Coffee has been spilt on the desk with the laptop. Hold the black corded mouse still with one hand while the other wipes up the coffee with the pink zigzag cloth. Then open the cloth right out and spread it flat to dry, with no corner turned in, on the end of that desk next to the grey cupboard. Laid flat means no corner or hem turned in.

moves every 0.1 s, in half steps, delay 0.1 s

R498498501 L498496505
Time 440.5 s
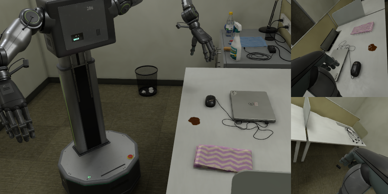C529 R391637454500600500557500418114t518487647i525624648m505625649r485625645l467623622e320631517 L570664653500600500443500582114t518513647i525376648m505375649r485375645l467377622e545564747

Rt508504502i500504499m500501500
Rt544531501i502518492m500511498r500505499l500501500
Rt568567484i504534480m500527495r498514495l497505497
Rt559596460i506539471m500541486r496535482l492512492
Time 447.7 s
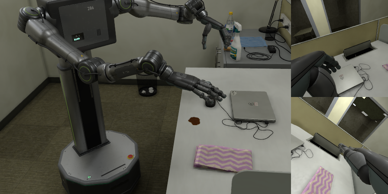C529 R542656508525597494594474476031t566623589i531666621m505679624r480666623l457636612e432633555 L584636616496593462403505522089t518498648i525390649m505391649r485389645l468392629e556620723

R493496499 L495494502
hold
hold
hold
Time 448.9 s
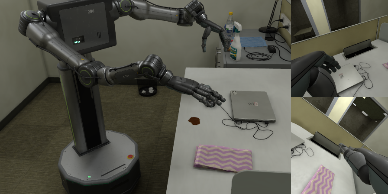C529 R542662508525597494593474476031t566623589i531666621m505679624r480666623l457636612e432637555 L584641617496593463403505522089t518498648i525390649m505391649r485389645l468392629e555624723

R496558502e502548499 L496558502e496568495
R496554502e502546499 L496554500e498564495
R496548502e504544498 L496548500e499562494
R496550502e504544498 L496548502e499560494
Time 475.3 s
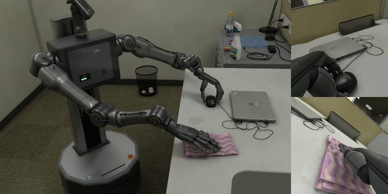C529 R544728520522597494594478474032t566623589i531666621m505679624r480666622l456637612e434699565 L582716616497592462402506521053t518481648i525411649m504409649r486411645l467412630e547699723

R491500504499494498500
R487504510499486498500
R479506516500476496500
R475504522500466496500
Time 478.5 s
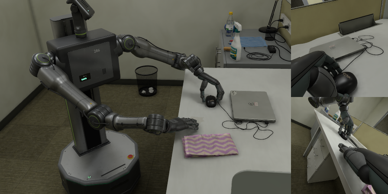C529 R529732551519597517572474565032t566623589i531666621m505679624r480666622l456637612e431700561 L582716616497593462402506521064t518486648i525405649m504404649r485405645l467406630e547699723

Lt500504500
hold
hold
Ll501499499
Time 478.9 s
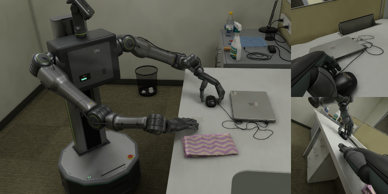C529 R529732551519597517572474565032t566623589i531666621m505679624r480666622l456637612e431700561 L582716616497593462402506521076t518492648i525398649m504398649r485397645l467395630e547699723

hold
Ll500499500
Ll499498499
hold
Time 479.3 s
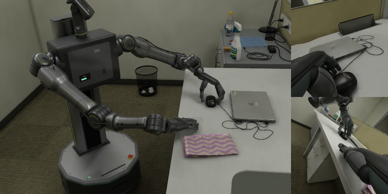C529 R529732551519597517572474565032t566623589i531666621m505679624r480666622l456637612e431700561 L582716616497593462402506521076t518492648i525398649m504398649r485397645l468396631e547699723

hold
R496496502 L498496501l500499500
R496492502e503486497 L498490501e498498496
R498482501e503476497 L498482501e498490496
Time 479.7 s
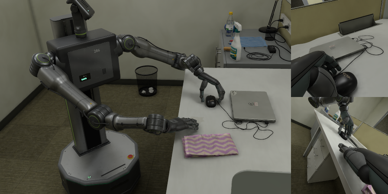C529 R529732551519597517572474565032t566623589i531666621m505679624r480666622l456637612e431700561 L582716616497593462402506521076t518492648i525398649m504398649r485397645l467394630e547699723

R498470501e505464496 L498470501e498478496
R498458501e503454497 L496460502e498468496
R496450502e503446497 L496448502e498456496
R496440502e503438497 L496438502e501448497
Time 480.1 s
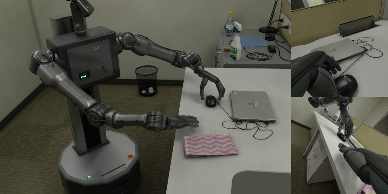C529 R529727551519597517572474565032t566623589i531666621m505679624r480666622l456637612e431696561 L582711616497593462402506521076t518492648i525398649m504398649r485397645l467394630e547696723

R496430502e505434496 L498430501e505440496
R496430502e505434496 L497430499e505440496
R498432501e505434496 L497432499e503442497
R496440502e503436497 L498438501e501446497
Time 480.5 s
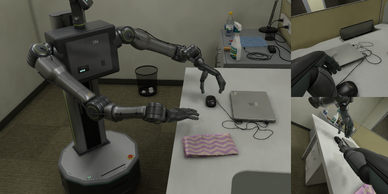C529 R529716551519597517572474565032t566623589i531666621m505679624r480666622l456637612e431687561 L582700616497592462402506521076t518492648i525398649m504398649r485397645l467394630e547685723

R496442502e503436497 L498442501e499448498
R496442502e503436497 L498442501e498448496
R496442502e503436497 L496442502e498448496
R498440501e505434496 L496440502e498448496
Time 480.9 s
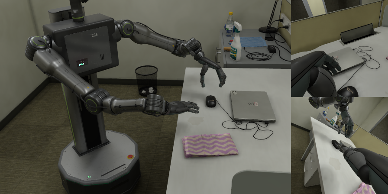C529 R529706551519597517572474565032t566623589i531666621m505679624r480666622l456637612e431677561 L582691616497592462402506521076t518492648i525398649m504398649r485397645l467394630e547675723

R496440502e505434496 L496440502e498448496
R496440502e505434496 L498438501e500446496
R496440500e503434497 L498438501e498446496
R496440500e503434497 L498438501e498448496
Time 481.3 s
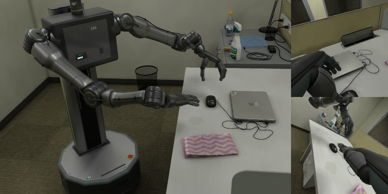C529 R529696551519597517572474565032t566623589i531666621m505679624r480666622l456637612e431667561 L582681616497593462402506521076t518492648i525398649m504398649r485397645l467394630e547665723

R496440502e503434497 L496440500e498448496
R496438502e505434496 L496440500e498448496
R496442502e505434496 L496442502e498450496
R496440502e505434496 L498440501e498448496
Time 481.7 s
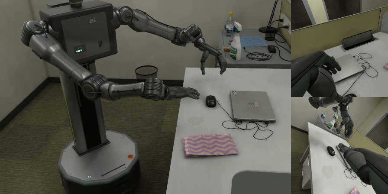C529 R529687551519597517572474565032t566623589i531666621m505679624r480666622l456637612e431658561 L582671616497592462402506521076t518492648i525398649m504398649r485397645l467394630e547656723

R496440502e505434496 L498438501e500446496
R496438502e505434496 L498438501e500446496
R496440502e505434496 L496438502e500448496
R496442502e505434496 L496440502e498448496
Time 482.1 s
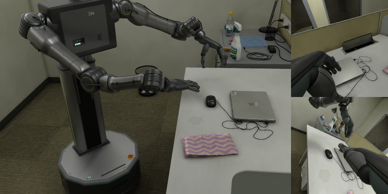C529 R529677551519597517572474565032t566623589i531666621m505679624r480666622l456637612e431648561 L582661616497593462402506521076t518492648i525398649m504398649r485397645l467394630e547646723

R496446502e503434497 L496446502e496454495
R496454502e503438497 L498454501e493462494
R496466502e503450497 L497466499e496472495
R496478502 L497478499
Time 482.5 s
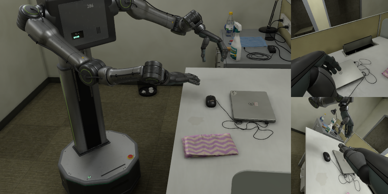C529 R529668551519597517572474565032t566623589i531666621m505679624r480666622l456637612e431638561 L582653616497593462402506521076t518492648i525398649m504398649r485397645l467394630e547637723

hold
hold
hold
L496494502
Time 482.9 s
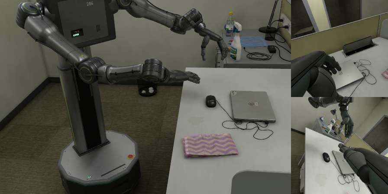C529 R529667551519597517572474565032t566623589i531666621m505679624r480666622l456637612e431636561 L582652616497593462402506521076t518492648i525398649m504398649r485397645l467394630e547635722

hold
hold
R485502491500502500500 L490502487t500499500i500502500m500501500r500501500l500501500
R472508480500504500500 L483512470504498498500t500495500i500506500m500505500r500505500l500504500
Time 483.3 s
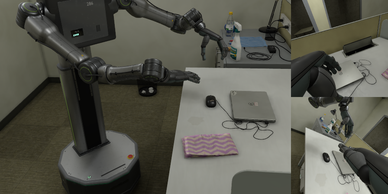C529 R529667551520597517572474565032t566623589i531666621m505679624r480666622l456637612e431636561 L582651616497593462402506521076t518492648i525398649m504398649r485397645l467394630e547634723

R451518463500510500500 L471524447506496499500t500492500i500509500m500508500r500508500l500507500
R436526449502512499500 L463532429508494499500t500490500i500510500m500510500r500510500l500509500
R423532440502516499500 L457538416510494498500t500489500i500505500m500510500r500510500l500510500
R417534436500516500500 L454542409510494498500t500491500i500505500m500505500r500505500l500504500
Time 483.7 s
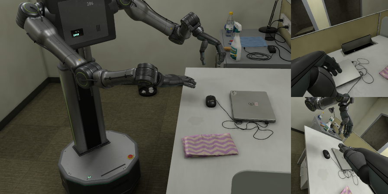C529 R522670545521596516575474561032t566623589i531666621m505679624r480666622l456637612e426641560 L578656608499594465402505519057t518483648i525408649m504407649r485407645l467404630e543647710

R415536435500516500500 L450544406510494498500t500497500i500504500m500504500r500504500l500504500
R411538430501518502500 L448548401512494497500t500501500i499500500m500501500
R405542428501518502500 L444550396513492499500t500497499i500502500m500503500
R401544423501520502500 L441552390514492498500t500498500m500501500
